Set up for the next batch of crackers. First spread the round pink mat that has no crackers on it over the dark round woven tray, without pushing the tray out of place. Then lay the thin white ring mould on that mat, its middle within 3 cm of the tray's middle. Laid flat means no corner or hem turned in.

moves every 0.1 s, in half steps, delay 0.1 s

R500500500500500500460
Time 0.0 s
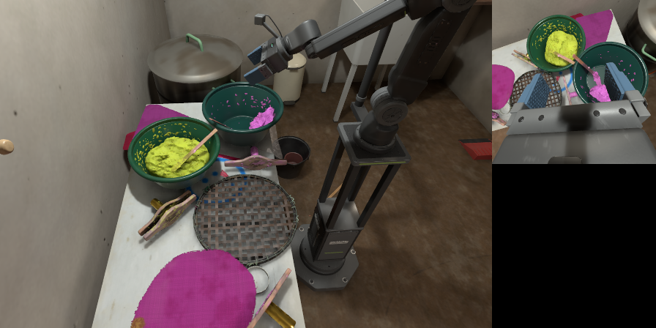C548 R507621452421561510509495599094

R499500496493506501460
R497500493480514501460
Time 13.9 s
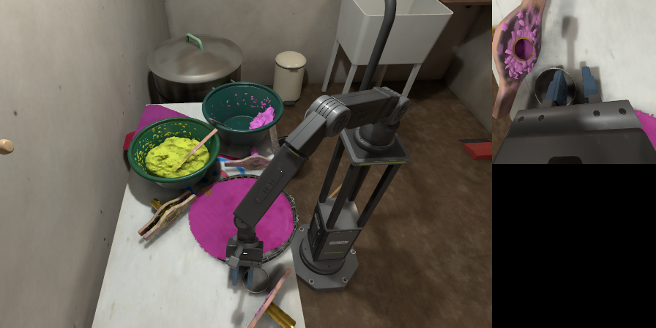C548 R503708328493577436401500511019

hold
hold
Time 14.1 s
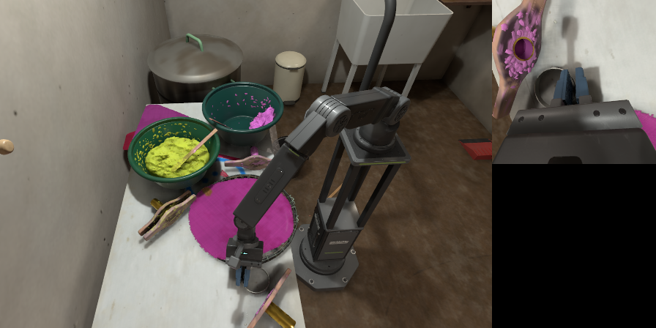C548 R503708328493577436401500511004

hold
hold
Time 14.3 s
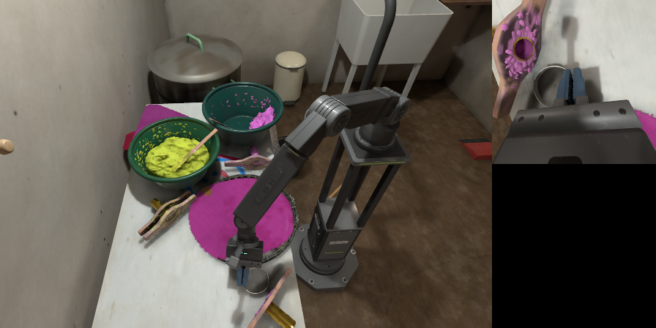C548 R503708328493577436401500511004

R496498488
R490492478
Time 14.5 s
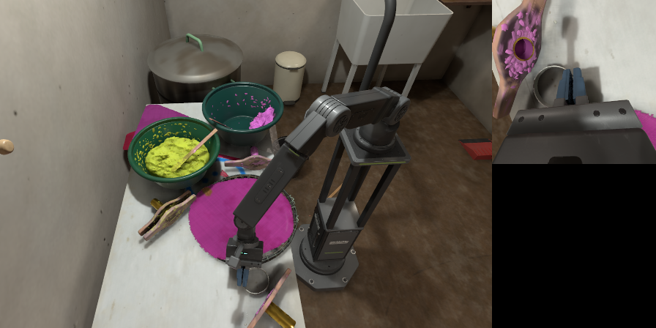C548 R503708328493577436401500511004

R491480479
R493468488
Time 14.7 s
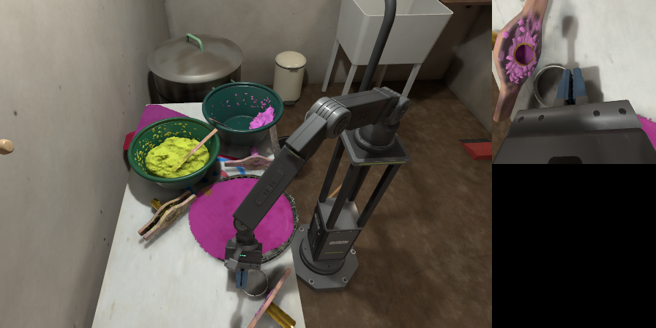C548 R502707325493577436401500511004

R495452497498502501500
R497444505
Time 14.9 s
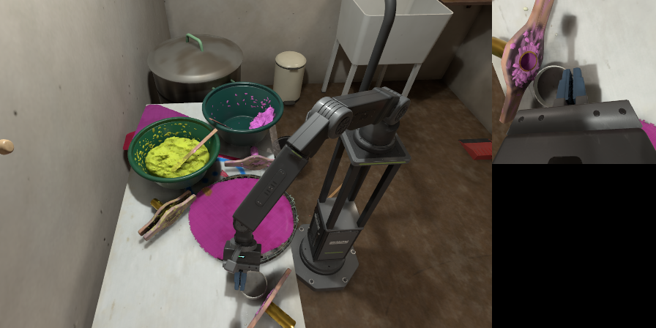C548 R501703324493576436401500511003

R498454514497502500500
R499470518
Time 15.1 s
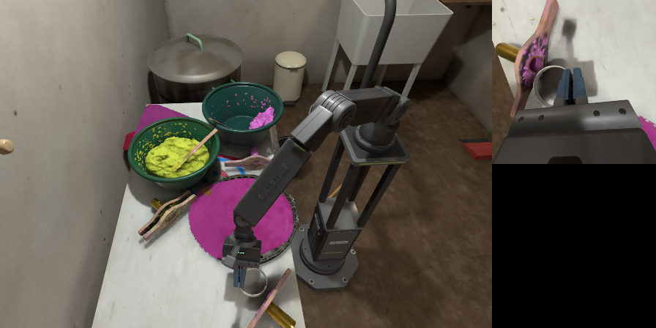C548 R501697325492576435401499512003

R498486514499502498500
hold
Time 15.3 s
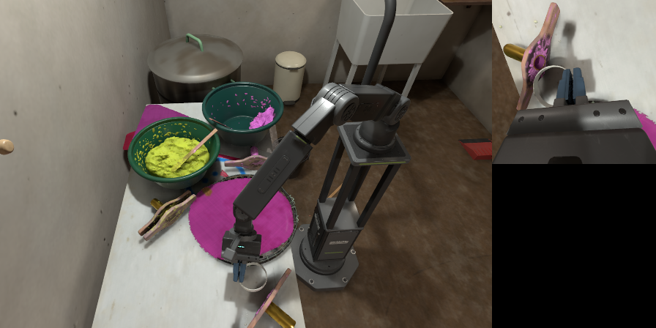C548 R501694327492575435401500513003

hold
hold
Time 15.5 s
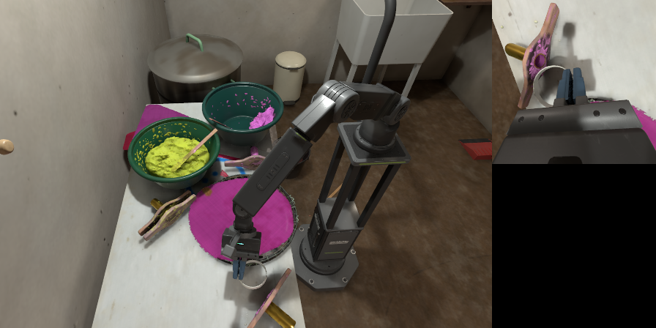C548 R501694327492575435401500513004

R498500520500504500500
R495500545498506501500
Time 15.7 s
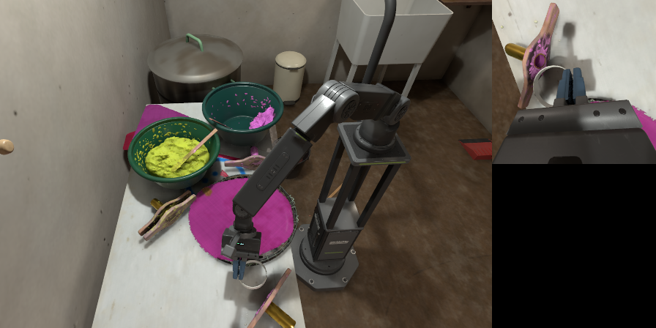C548 R501694329491575435401500514003

R492500573498510501500
R491502594498514501500
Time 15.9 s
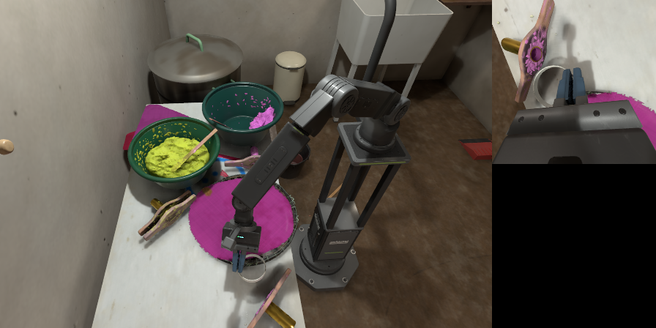C548 R500694336488575435402500518003

R489502607498516501500
R488502612500516500500
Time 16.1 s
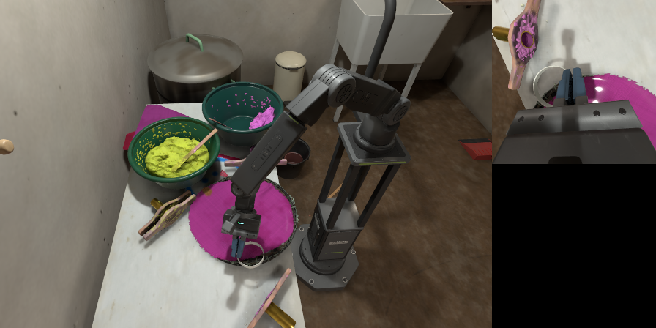C548 R499694347484574435403499524003

R488502612499516498500
R488504610497516500500
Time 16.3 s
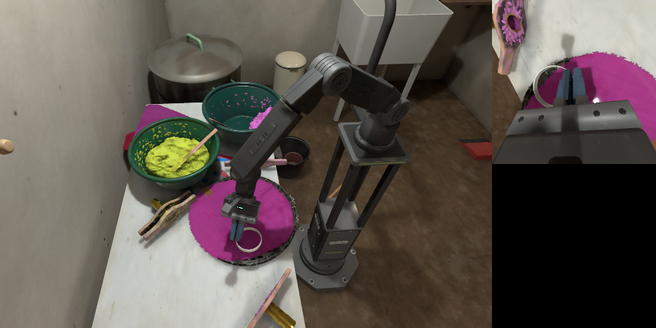C548 R498695360480574436404500529003

R490506606498514501500
R491510597500514500500
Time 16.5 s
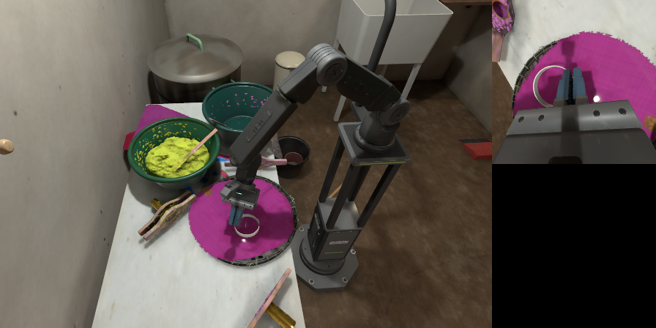C548 R496695371476573436406500535003

R492524570500510500500
R495536542500506500500
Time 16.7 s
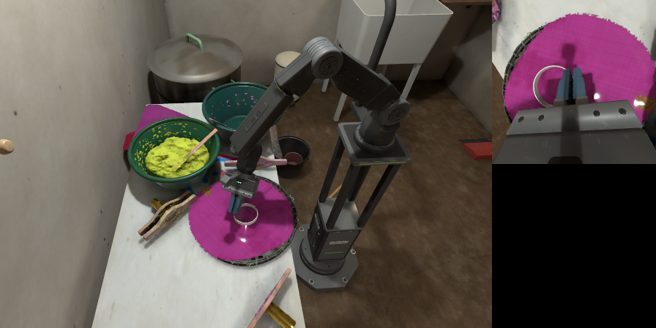C548 R496697380474573437408500539003

R498542520
R499538508500502500500
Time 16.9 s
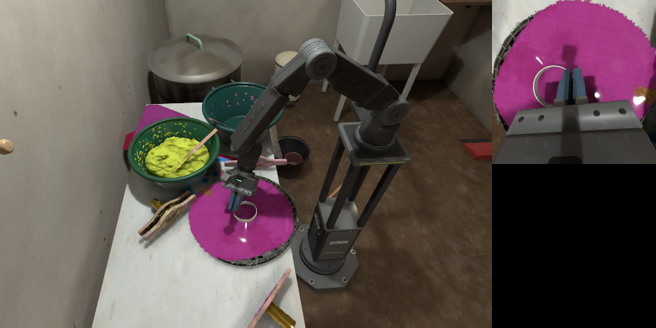C548 R495702382473573438408500540003

R500524503
hold
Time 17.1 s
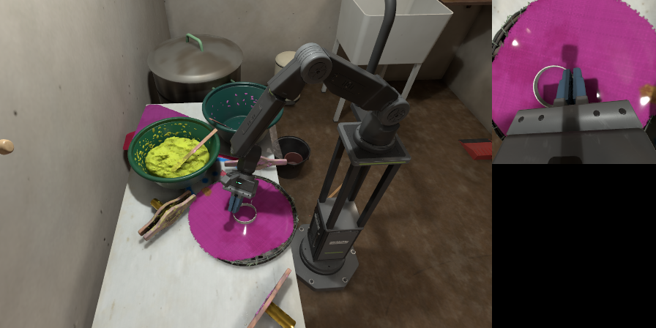C548 R495705382473573438408500540003

hold
hold
hold
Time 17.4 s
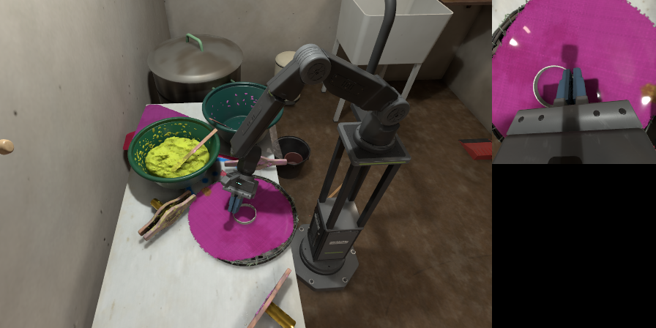C548 R495705382473573438408500540003

hold
R500502500500500500523
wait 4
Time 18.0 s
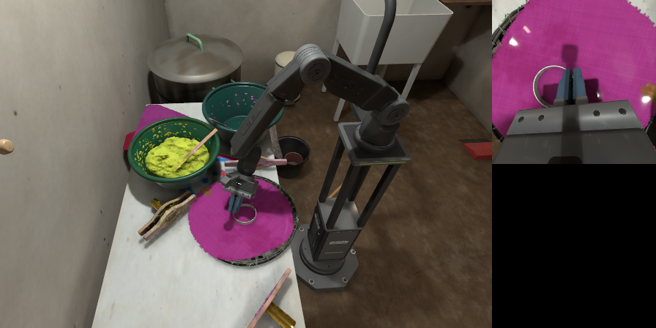C548 R495705383473573438408500540009

hold
hold
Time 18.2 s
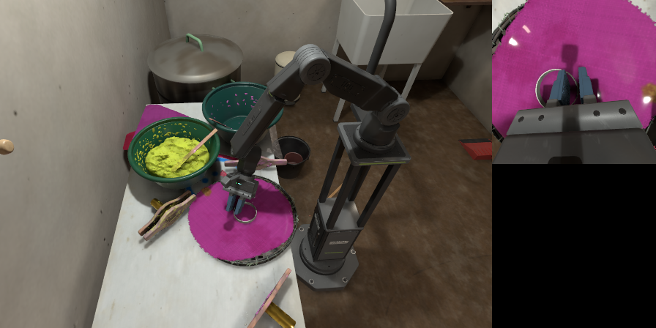C548 R495705383473573438408500540027

hold
R500492500
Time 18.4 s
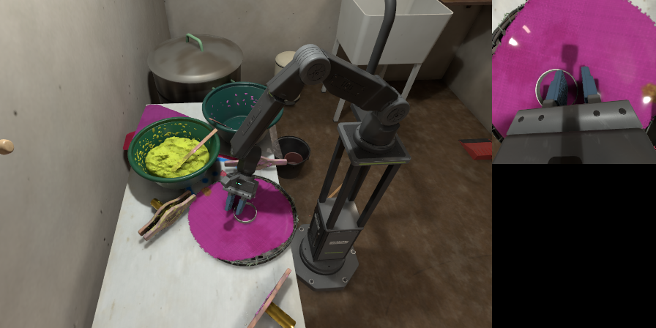C548 R495705382473573438408500540026

R500478500
R501458502500500500540
